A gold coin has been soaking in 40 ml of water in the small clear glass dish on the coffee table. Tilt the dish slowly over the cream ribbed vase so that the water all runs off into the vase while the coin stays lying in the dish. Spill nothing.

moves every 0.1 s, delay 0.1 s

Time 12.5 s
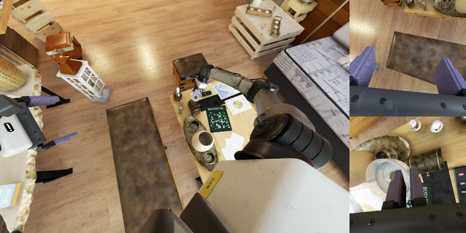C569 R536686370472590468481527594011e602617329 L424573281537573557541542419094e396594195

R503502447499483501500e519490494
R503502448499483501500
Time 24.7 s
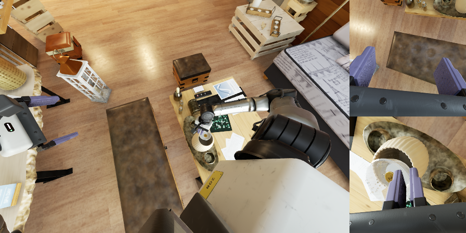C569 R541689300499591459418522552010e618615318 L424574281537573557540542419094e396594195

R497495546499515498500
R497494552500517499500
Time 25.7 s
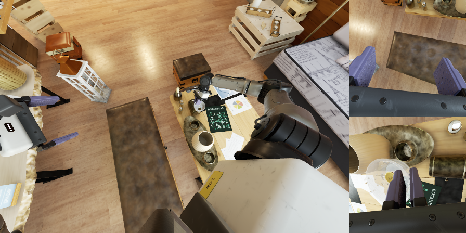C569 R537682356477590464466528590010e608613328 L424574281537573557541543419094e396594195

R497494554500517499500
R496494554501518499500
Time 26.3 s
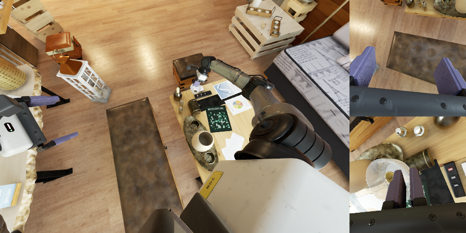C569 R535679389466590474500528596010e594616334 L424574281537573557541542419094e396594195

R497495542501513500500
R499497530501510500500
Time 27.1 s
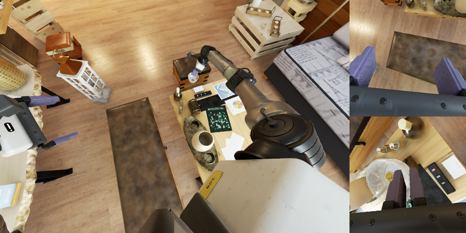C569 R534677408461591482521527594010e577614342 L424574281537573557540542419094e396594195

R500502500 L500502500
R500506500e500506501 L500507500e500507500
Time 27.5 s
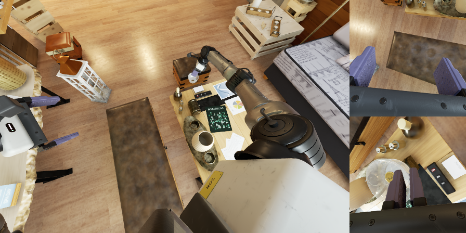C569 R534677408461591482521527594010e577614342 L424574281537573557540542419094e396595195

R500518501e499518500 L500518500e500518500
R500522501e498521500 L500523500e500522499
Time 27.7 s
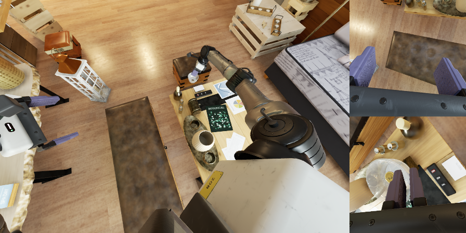C569 R534677408461591482521527594010e577613342 L424574281537573557540542419094e396594195

R500526500e497523500 L500527500e501525498
R500526499e497522500 L500525500e501524499
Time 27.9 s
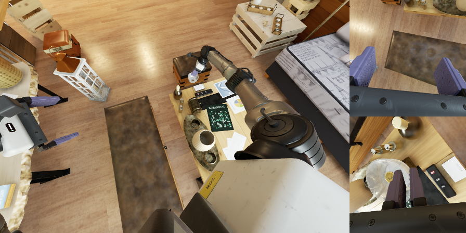C569 R534677409461591482521527594010e576613342 L424574281537573557540543419094e396594195

R500521500e500520500 L500520500e500520500
R501520501e501520500 L500520500e500520500
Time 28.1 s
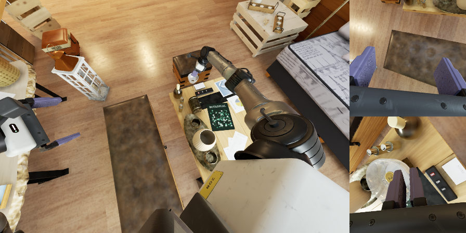C569 R533679408461590482521527594010e575614342 L424575281537573557541542419094e396595194

R501520501e500521500 L500522501e500522500
R500519500e500521500 L500520500e500521500
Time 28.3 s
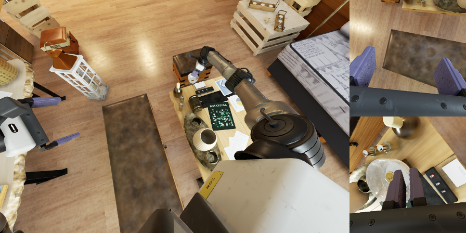C569 R534678409461591482521527594010e576615342 L424575281537573557541542419094e396596194

R500520499e500521500 L500520500e500520500
R500520500e500520500 L500520500e500520500
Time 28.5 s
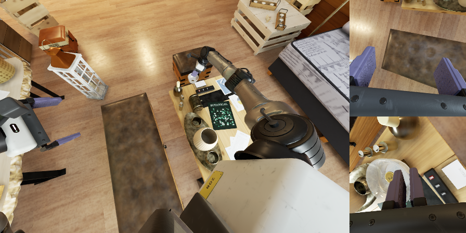C569 R534678409461591482521527594010e576614342 L424575281537573557540543419094e396595194

R500519500e501520500 L500519500e500519500
R500519501e500520500 L500520500e500520500
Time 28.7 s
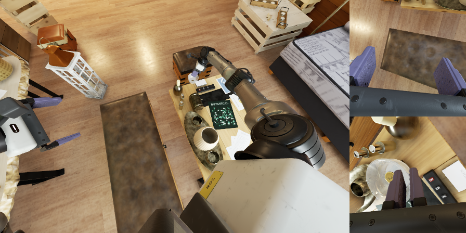C569 R534678408461591482521527594010e576614342 L424575281537573557541542419094e396595194

R500520500e500520500 L500520500e500520500
R500519500e501519500 L500519500e500520500
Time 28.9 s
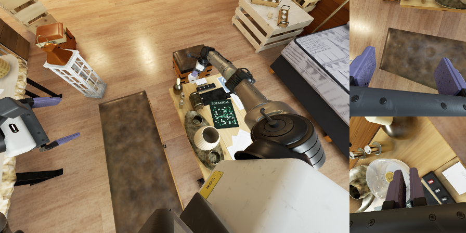C569 R534678409461591482521527594010e576614342 L424575281537573557541543419094e396595194

R500520500e500520500 L500520500e500520500
R500519500e500520500 L500520500e500520500
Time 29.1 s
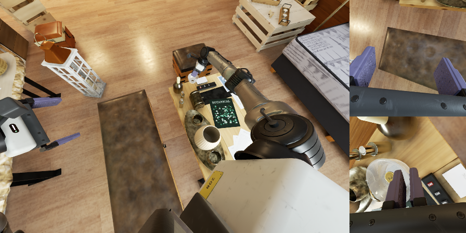C569 R534678409461591482521527594010e576614342 L424575281537573557540543419094e396595194

R500520500e500520500 L500520500e500520500
R501520500e500520500 L500520500e500520500
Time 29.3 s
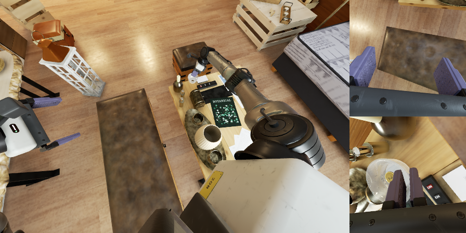C569 R533678408461591482521527594010e576614342 L424575281537573557541542419094e396595194

R500518500e500519500 L500519500e500519500
R500518500e500518501 L500518500e500518500
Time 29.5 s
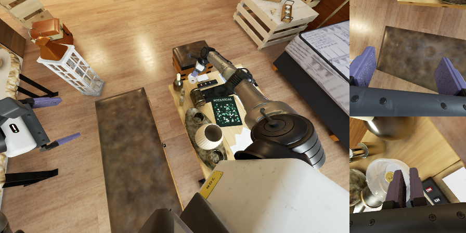C569 R534678408461591482521527594010e576615342 L424575281537573557541542419094e396596194

R500518501e500519501 L500518501e500519500
R500519501e500520500 L500519501e500519500
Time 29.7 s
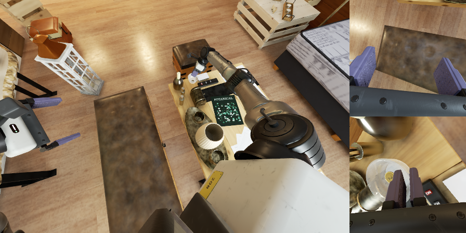C569 R534678408461591482521527594010e576615342 L424575281537573557540543419094e396596194

R500520500e500520500 L500520500e500520500
R500519500e501520500 L500520500e500520500
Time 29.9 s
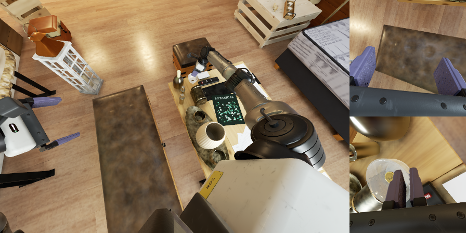C569 R534678409461591482521527594010e576614342 L424575281537573557541543419094e396595194

R500519500e501520500 L500520500e500520500
R500517500e502520500 L500517500e500519501
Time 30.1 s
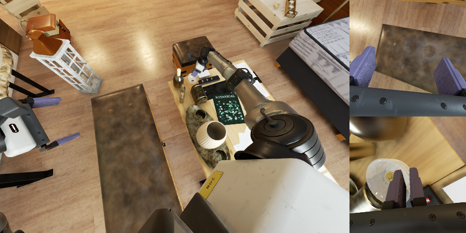C569 R534678409461591482521527594010e576614342 L424575281537573557540543419094e396595194

R500514500e504518500 L500513500e499516502
R500509500e503512500 L500509500e499511501
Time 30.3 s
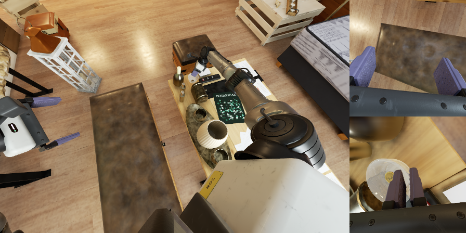C569 R534678409461591482521527594010e576614342 L424575281537573557541542419094e396595195

Re501505500 L500505500
hold
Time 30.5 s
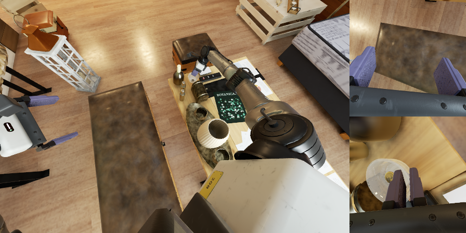C569 R534676408461591482521527594010e577613342 L424573281537573557541542419094e396594195

hold
hold
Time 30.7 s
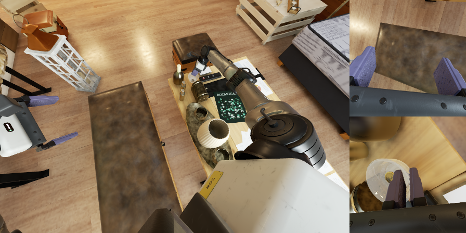C569 R534676409461591482521527594010e577613342 L424573281537573557541543419094e396594195

R500504500
R500508500499501500500
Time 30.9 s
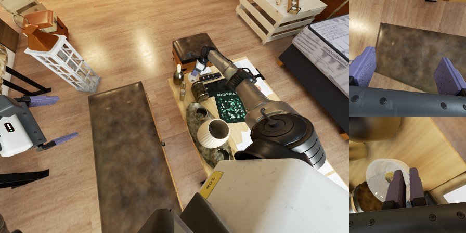C569 R534677408461591482521527594010e577613342 L424574281537573557541543419094e396594195

R499511500
R499513501
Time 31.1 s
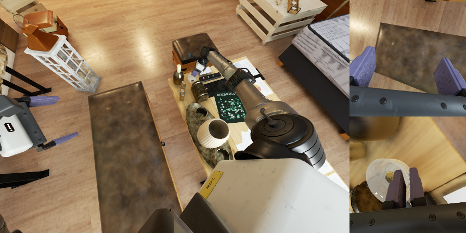C569 R534679408461590482522528594010e574614342 L424574281537573557541542419094e396594195

R500513500
R500510500
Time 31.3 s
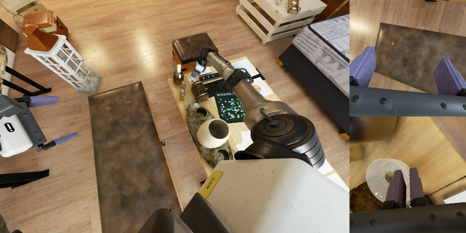C569 R533681409461590482522528593010e573614342 L424574281537573557541542419094e396594195

R501506500
R501504500
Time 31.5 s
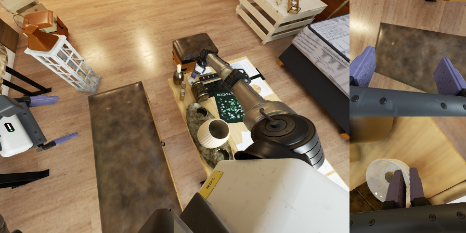C569 R533683409461590482522528593010e571614342 L424574281537573557540542419094e396594195

hold
R500501500
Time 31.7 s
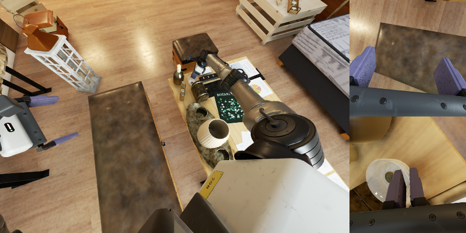C569 R534684409461590482522528593010e570614342 L424574281537573557541542419094e396594195

hold
hold
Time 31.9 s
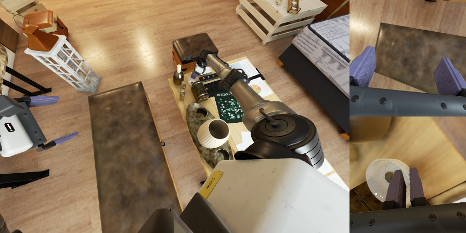C569 R534684409461590482522528593010e570614342 L424574281537573557540543419094e396594195

R500501500500500500520
hold
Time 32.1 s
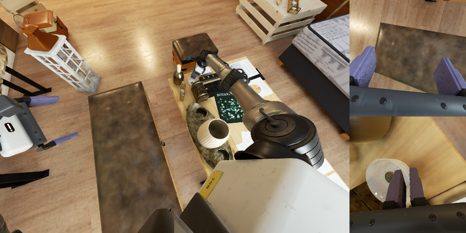C569 R534684409461590482522528593010e570614342 L424574281537573557541543419094e396594195

hold
R500501500501500500500
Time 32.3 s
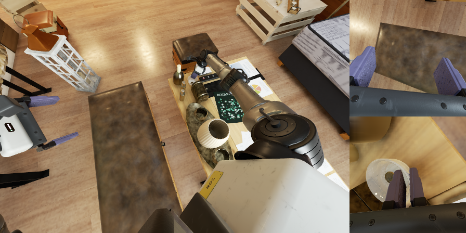C569 R534684409461590481522529593010e570614343 L424574281537573557541543419094e396594195

hold
hold
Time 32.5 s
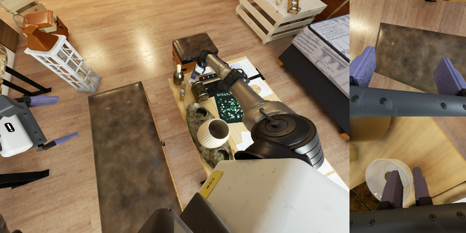C569 R534684408461590482522528593025e570615342 L424574281537573557541542419094e396594195

hold
hold
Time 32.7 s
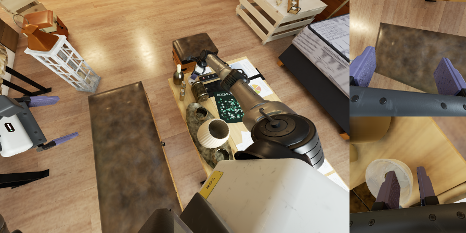C569 R534684409461590482522528594030e570615342 L424574281537573557541542419094e396594195

R500499501
R500497501
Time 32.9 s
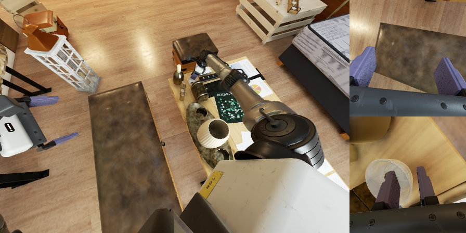C569 R534684409461590482522528594030e570615342 L424574281537573557541543419094e396594195

R500492502
R501487504
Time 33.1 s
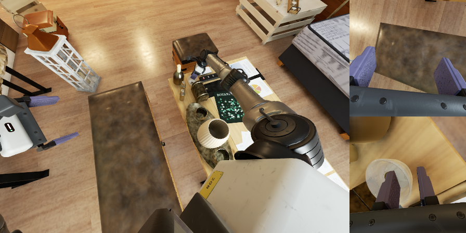C569 R533684409461590482522528594030e570614342 L424574281537573557541543419094e396594195

R502480506
R502472507
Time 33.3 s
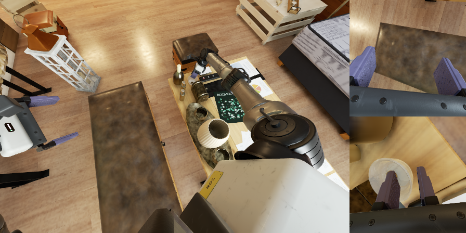C569 R534681410461590482522528594030e572614343 L424574281537573557540543419094e396594195

R502465507
R502460507
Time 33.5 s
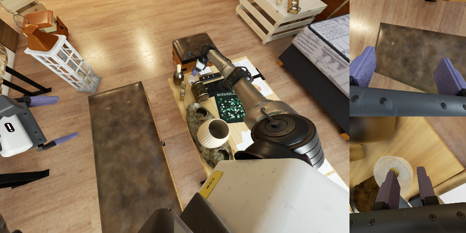C569 R534675411461590482522528594030e574612343 L424574281537573557541543419094e396594195

R502460505
R501463503
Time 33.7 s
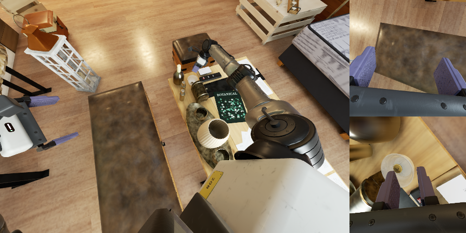C569 R535664413461590482522528594030e579608345 L424574281537573557541543419094e396594195

R500471500
R499480499 L500500500
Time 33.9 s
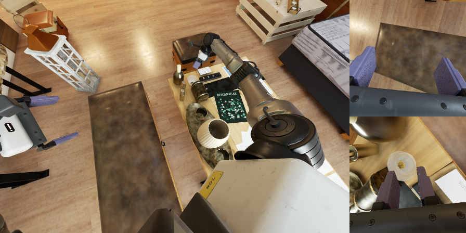C569 R535657413461590482522528594030e581606345 L424574281537573557541543419094e396594195

R500489499
R500496500
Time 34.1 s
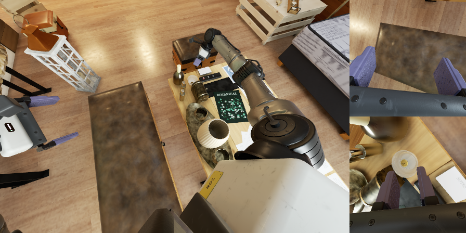C569 R535653413461590482522528594030e582605345 L424574281537573557541543419094e396594195

hold
hold
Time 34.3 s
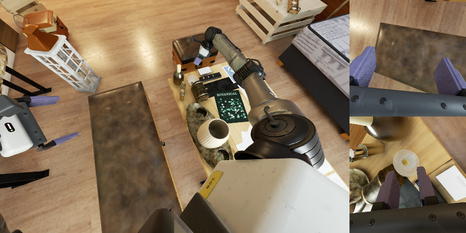C569 R535652413461590482522528594030e582605345 L424574281537573557541542419094e396594195

hold
hold
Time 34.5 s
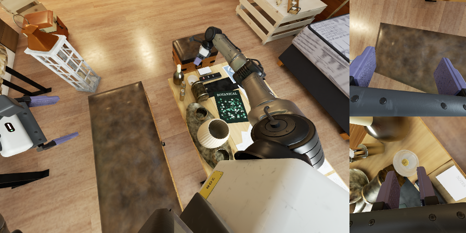C569 R535653413461590482522528594030e582605345 L424574281537573557541543419094e396594195

hold
hold
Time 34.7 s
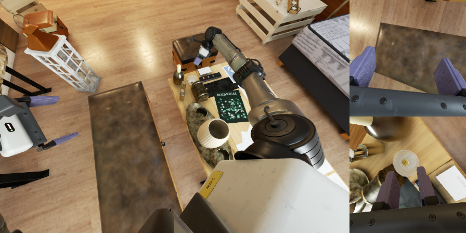C569 R535653413461590482522528594030e582605345 L424574281537573557541543419094e396594195

hold
hold
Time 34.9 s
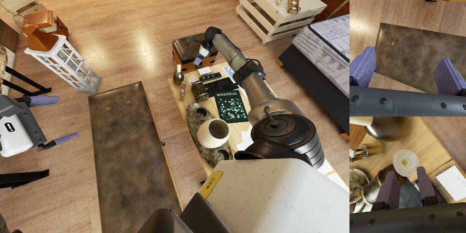C569 R535653413461590482522528594030e582605345 L424574281537573557541543419094e396594195

hold
hold
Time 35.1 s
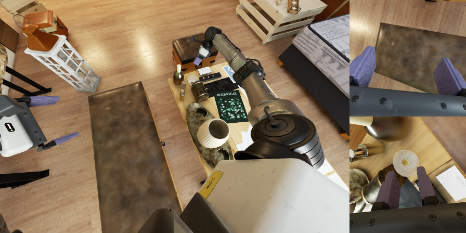C569 R535653413461590482522528594030e582605345 L424574281537573557541543419094e396594195

hold
hold
